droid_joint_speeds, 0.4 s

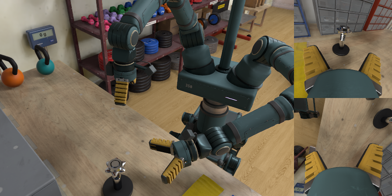R joints -20 41 -24 71 -5 71 74, 645 -177 206, 1 0 -100, 94 33 0, 87. L joints 25 68 43 85 116 17 -9, 757 -2 94, 70 -69 -17, -70 -71 0, 87. Torso joints 93. Camera 1149 197 647, -70 -41 -59, -51 86 1

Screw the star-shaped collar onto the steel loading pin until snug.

done
